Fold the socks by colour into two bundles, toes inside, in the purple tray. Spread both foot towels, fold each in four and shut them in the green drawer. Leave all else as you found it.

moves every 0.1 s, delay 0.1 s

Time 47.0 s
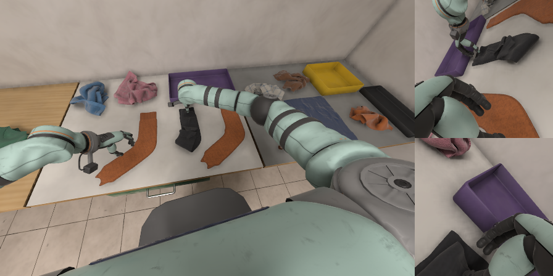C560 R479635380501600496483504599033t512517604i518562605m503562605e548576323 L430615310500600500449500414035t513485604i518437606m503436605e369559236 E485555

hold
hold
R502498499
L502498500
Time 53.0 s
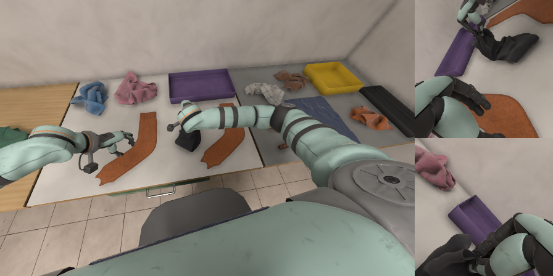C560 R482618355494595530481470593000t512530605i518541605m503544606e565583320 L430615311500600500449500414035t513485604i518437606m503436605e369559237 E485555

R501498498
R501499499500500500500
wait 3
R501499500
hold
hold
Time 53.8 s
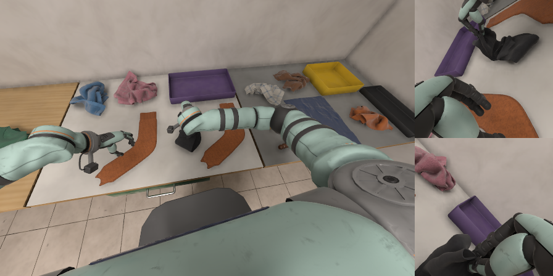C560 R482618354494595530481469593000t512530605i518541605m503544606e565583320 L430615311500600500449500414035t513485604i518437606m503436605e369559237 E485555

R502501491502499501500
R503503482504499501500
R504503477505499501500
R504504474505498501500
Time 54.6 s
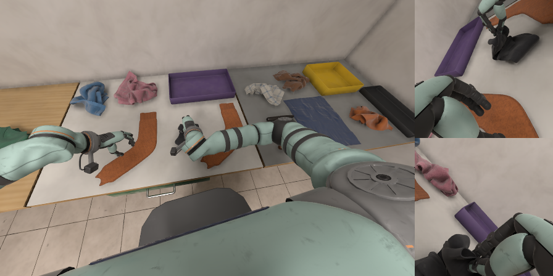C560 R484624338489590543479456587000t512530605i518541605m503544606e567593313 L430615311500600500449500414035t513485604i518437606m503436605e369560237 E485555

R504514478504498501500
R503515479503498501500
R503515481503498501500e500509493
R503513485503499501500e499506495
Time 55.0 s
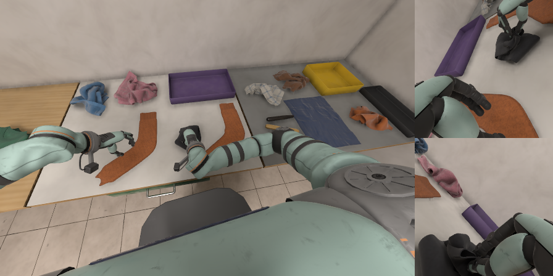C560 R485630329487587547477451584000t512530605i518541605m503544606e568598308 L430615311500600500449500414035t513485604i518437606m503436605e369560237 E485555

R502507491
hold
hold
hold
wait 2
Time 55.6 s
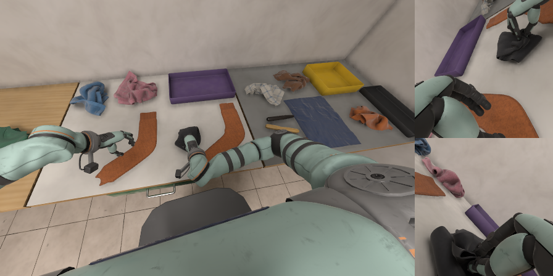C560 R485632327487587548477450584000t512530605i518541605m503544606e568599307 L430615311500600500449500414035t513485604i518437606m503436605e369560237 E485555

hold
Ri495471481
Rt505535480i496478487m501489493
Rt502513494i499498498m501504498
Rt500489500i500518501m500517500
Rt500482500i500522500m499519499
Rt500477500i499524498m499519499
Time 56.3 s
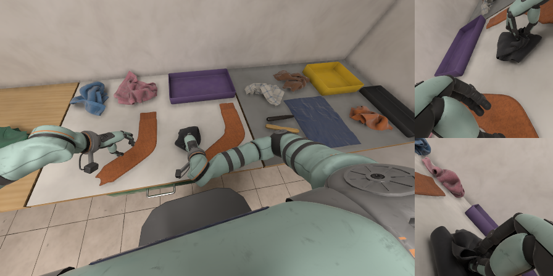C560 R485632327487587548477450584009t513529604i518549606m504553606e568599307 L430615311500600500449500414035t513485604i518437606m503436605e369560237 E485555

Rt500486500i499513499m500509500
Rt500495500i499504500m500503500
hold
Rt500501500
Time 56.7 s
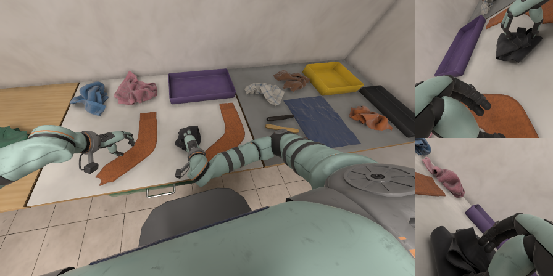C560 R485632327487587548477450584042t512512604i517567605m503566605e568599307 L430615311500600500449500414035t513485604i518437606m503436605e369560237 E485555

R501498499
hold
R501498499
R501497499
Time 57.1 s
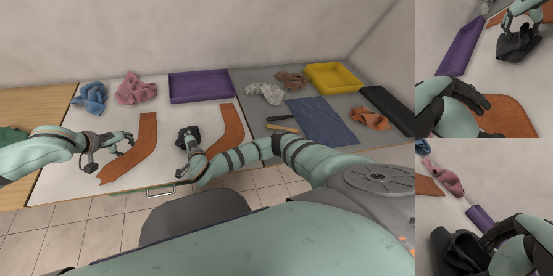C560 R485632327487587548477450584040t512513604i517566606m503566605e568599307 L430615311500600500449500414035t513485604i518437606m503436605e369560237 E485555

R501497498
hold
R501498498
R502497497
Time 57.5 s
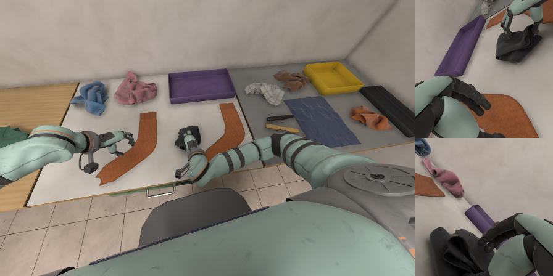C560 R485632326487587548477450584040t512513604i517566606m503566605e568600307 L430615311500600500449500414035t513485604i518437606m503436605e369560237 E485555

R502496496
R502494493
R503492489499500499500
R505489487
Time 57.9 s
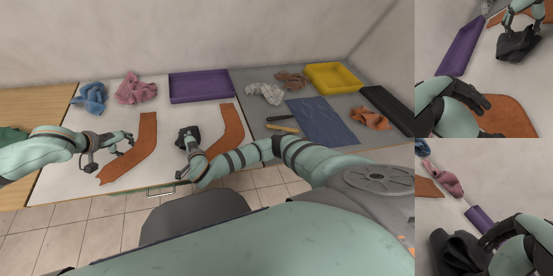C560 R486630324487587548477450584040t512513604i517566606m503566605e568601305 L430615311500600500449500414035t513485604i518437606m503436605e369560237 E485555

R505487487498500500500
R506487491496499499500
R508486498494497498500e508492507
R510486502491494497500
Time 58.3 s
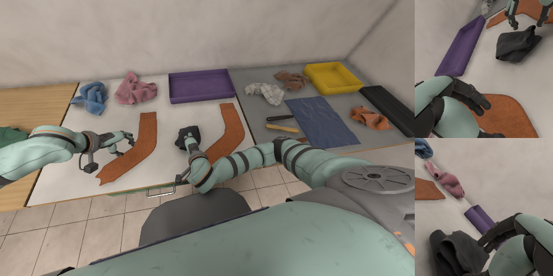C560 R488625320488589543475455586040t512513604i517566606m503566605e571601305 L430615311500600500449500414035t513485604i518437606m503436605e369560237 E485555

R512486504490492496500
R512487503490492496500
R511488502491493497500
R508492501494495498500
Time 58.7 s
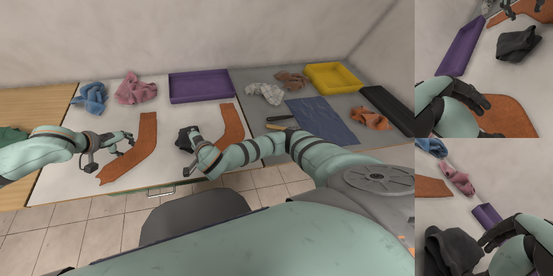C560 R492620321489595528463470588040t512513604i517565606m503566605e578593310 L430615311500600500449500414035t513485604i518437606m503436605e369560237 E485555

R504496500497498499500
hold
hold
R508499511499502499500t500501500i500498500m500499500 L508499500500501500500t500499500
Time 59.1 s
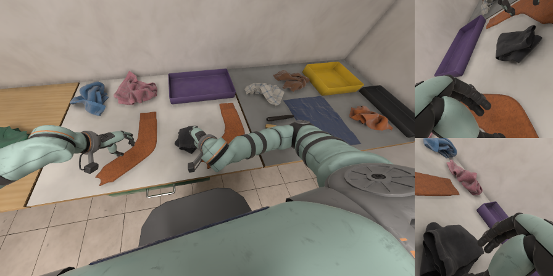C560 R494619321489597523460474588040t512513604i517565606m503566605e579591311 L430615311500600500449500414035t513485604i518437606m503436605e369560237 E485555

R517499523498503499500t500504500i500497500e518480508 L515499500t500497500i500502500
R523499530497504499500t501517497i500488498m500494499e524474508 L520499501500502500500t500492499i500506499m500502500
R526498534496504498500t500503500i500497499m500499500e525473505 L523499501500503500500t500499500i500501500m500501501
R527498535496504498500t501515497i500490498m500493499e525473503 L524499500t500502500i500499500
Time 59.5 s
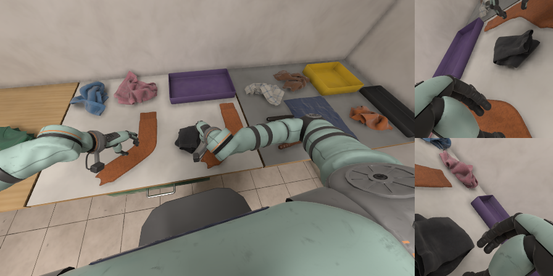C560 R501619331492598520464478591027t513521603i517559605m503563605e589582314 L436615311500600500447500415029t513481604i518440605m503437605e371564242 E485555

R527498536496504499500t500494502i500505501m500500501e523475501 L525500500501502500500
R525498535496505499500t500494501e519477501 L527501500500503500500i500498500
R523498535497505499500 L528501500500503500500t500501500
R522499534497504499500m500501500 L531501500500503500500
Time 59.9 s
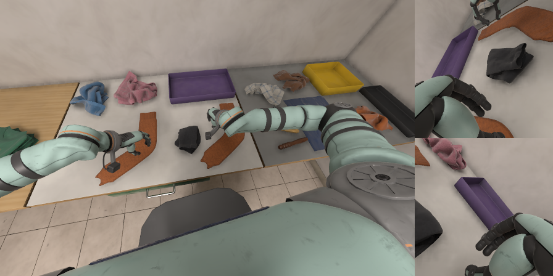C560 R512619347495599514470485594029t513519604i517561605m503561606e597571314 L448616311500600500444500417033t513484604i518438605m503437606e375570250 E485555

R521500533497503499500 L536502500500503500500
R520501534497503499500 L541503499500504500500
R520502534497504499500 L545504499501504500500
R520504533497504499500 L547505499501504500500e533524528
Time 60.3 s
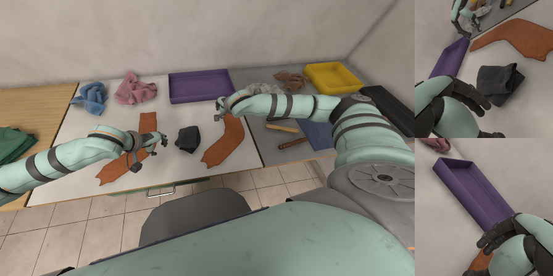C560 R522620362497600509474491596033t513516604i517562606m503562605e600566314 L464618311500600500439500420034t513484604i518438605m503437606e386579262 E485555

R519506533497503499500 L548506499500504500500e536523527
R516506531497503499500 L548507498500504500500
R514507528498503499500 L547508498500504499500
R512508523499503499500 L543509498500503499500
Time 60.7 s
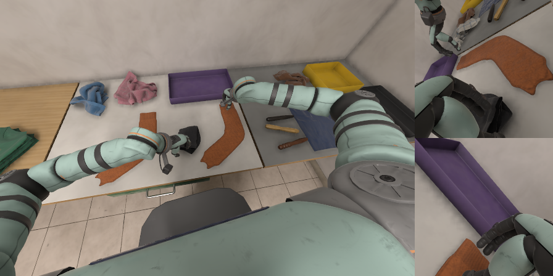C560 R530623377499600503479496598033t513516604i517562606m503562605e598565315 L486621311499600500435499424034t513484604i518438605m503437606e402588273 E485555

R509509519499503500500 L538510499501503500500
R506512515499502500500 L534515499501503500500
R503516512499501499500 L530519498500503499500
R502519510499501499500 L526522498500503499500
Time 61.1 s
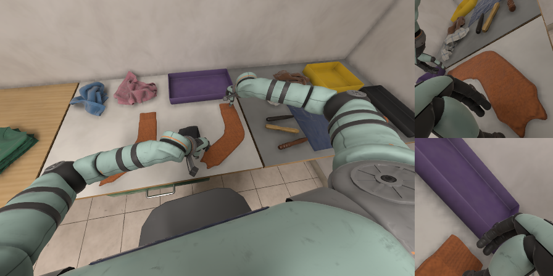C560 R534629385499600501483499598033t513516604i517562606m503562605e594568317 L502628311499600500431499427034t513484604i518438605m503437606e416594277 E485555

R502517507 L521521499
R501510503500501500500 L512512499
hold
hold
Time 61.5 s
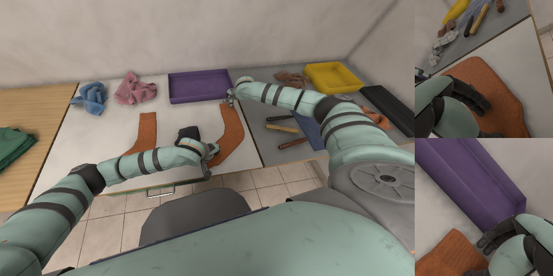C560 R535636388500600500484500599033t513516604i517562606m503562605e592571317 L510636311500600500430499429034t513484604i518438605m503437606e422597276 E485555

hold
hold
hold
R498498499 L498499500
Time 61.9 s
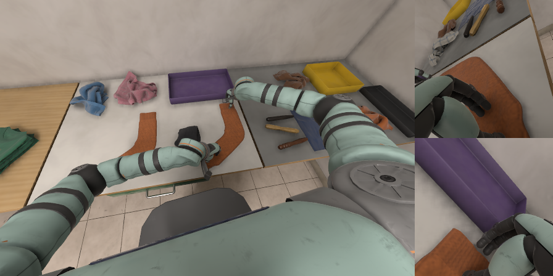C560 R535636388500600500484500599033t513516604i517562606m503562605e592571317 L510635311500600500430500429034t513484604i518438605m503437606e422597276 E485555

hold
hold
hold
R499500498 L499501498
R499503498 L499503498
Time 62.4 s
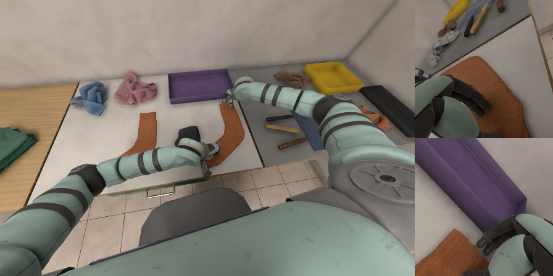C560 R534636388500600500484500599033t513516604i517562606m503562605e592571317 L510636311500600500430500429034t513484604i518438605m503437606e421597276 E485555

R500505498 L498505498
R500506498 L498506498
R499505498 L498506498
R499504498 L499504497
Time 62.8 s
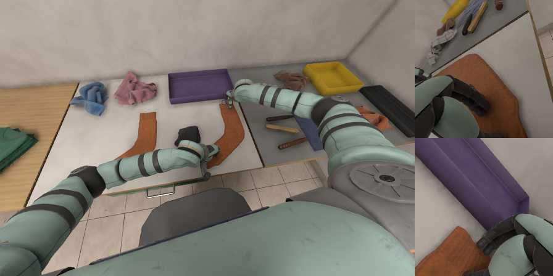C560 R534639388500600500484500599033t513516604i517562606m503562605e591573317 L509639310500600500430500429034t513484604i518438605m503437606e421598275 E485555

L499502498
R500500498
Ri501500500m500501500
Lm500501499
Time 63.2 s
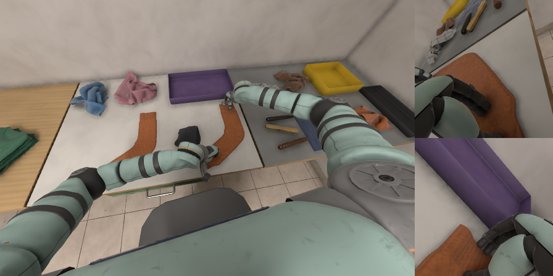C560 R534639388500600500484500599033t513516604i518563605m503562605e591573317 L509640311500600500430500429034t513484604i518438605m503438605e421599275 E485555

Rt500503500i501497500m500497500 Lt500498500i500503500m500503500
R500500498t500505500i500495500m500495500 L500500499t500495500i500505500m500505500
Ri500495500 L500500500
R500500497t500504500i500494500m500495500 L500500500t500496500i500505500m500505500
R500500496t500504500i500494500m500495500 L501500500t500496500i500505500m500505500
R500500496t500504500i500494500m500495500 L501500501i500505500m500505500
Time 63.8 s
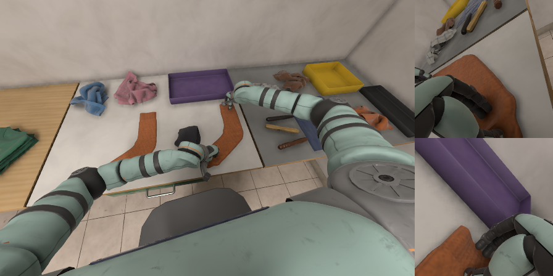C560 R534639387500600500484500599024t513521604i518557606m503557605e591573317 L509639311500600500430500429024t513479604i517442605m503443605e421598275 E485555

R501500496t500504500i500494500m500495500e501498501 L501500501t500496500i500505500m500505500
R501501496t500504500i500494500m500495500e501498501 L501500500t500496500i500505500m500505500
R500501496t500504500i500494500m500495500 L501500500t500496500i500506500m500505500
R500501495t500504500i500494500m500495500 L501501501t500496500i500506500m500505500
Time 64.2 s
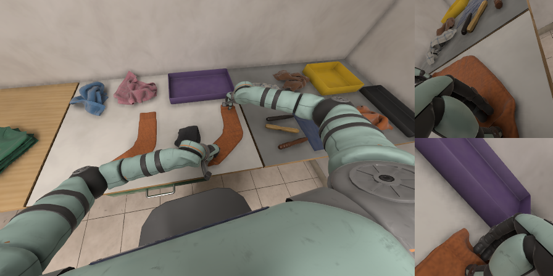C560 R535639386500600500484500599013t513525604i518551606m503551605e592572317 L510639312500600500430500429014t513475604i517448606m503448605e422598276 E485555

R500501495t500505500i500494500m500495500 L501501501t500496500i500506500m500505500
R500501496t500505500i500493500m500495500 L501501501t500496500i500506500m500505500
R500501497t500505500i500493499m500495500 L501501501t500496500i500506500m500505500
R500501497t500506500i500493498m500495500 L501501500t500495500i500507499m500505500
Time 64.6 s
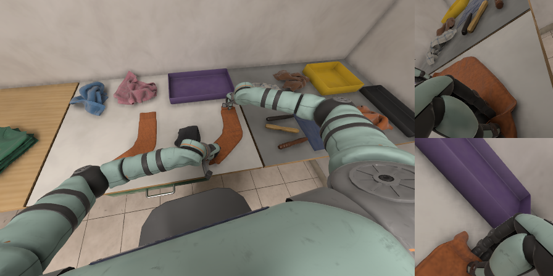C560 R535639385500600500484500599004t513529605i518545606m503546605e593572316 L511639313500600500430500429004t513471604i517454606m503454605e423598276 E485555

R501501496t500506500i500494498m500495500 Lt500495500i500507498m500505500
Rt500505499m500494499 L500501500t500494500m500505500
Rt501512496i498493497m500496498 Lt500497499i500503499m500501500
Rt503528488i497482492m501491495 Lt502480493i498513495m501505497
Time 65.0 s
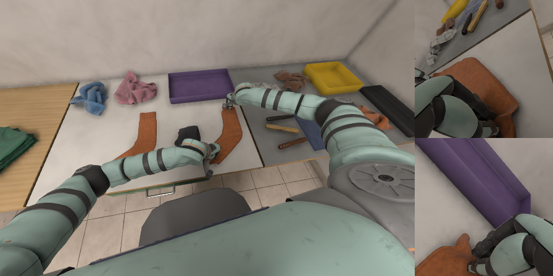C560 R535639384500600500484500599000t513530606i519543606m503542606e594572316 L512639313500600500430500429000t513470606i518458606m503459606e424598277 E485555

Rt506540476i496474484m502487491 Lt504466482i497523487m501511493
Rt507543473i496471482m502485491 Lt506457473i494529482m501515491
Li493526483
R500499499i496471482 L500499499i494528482
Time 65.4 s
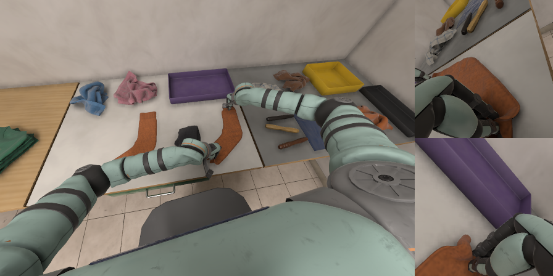C560 R535639384500600500484500599000t513532605i518542606m503542605e594572316 L512639313500600500430500429000t513469605i519459605m504460604e424598277 E485555

R500496500 L499496500t507458473
R500493500 L499492500
R499489499t506541472m502486491 L499489500
R499486498i495471481 L500487499i495529481
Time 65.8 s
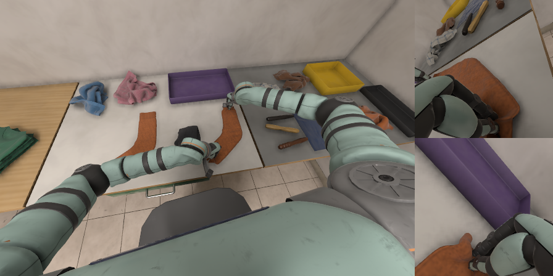C560 R535637384500600500484500599000t513533605i518542606m503540605e594571315 L511637313500600500430500429000t512468605i519459605m504460605e423597277 E485555

R499484498 L500485499
R499482499 L499483499
R498478498 L497478499
R496473498 L496472500
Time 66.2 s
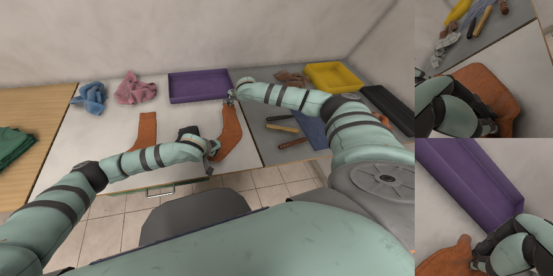C560 R535631384500600500484500599000t513533605i519542606m503540605e596567316 L511631313500600500430500429000t512468605i518459605m504460605e423594279 E485555

R494466498 L495467500
R492462498 L493463499
R492460498t506540473 L492461498
R492462497 L492463498
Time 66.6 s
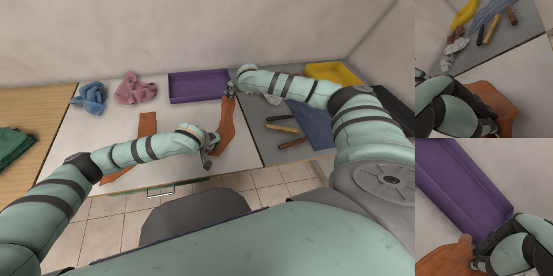C560 R532616384500600500484500599000t513533605i519542606m503540605e596560318 L509616313500600500430500429000t512468605i518459605m504460605e420587284 E485555

R492466497e497482505 L493467499
R494474498 L495474499
R497486498 L497486499
hold
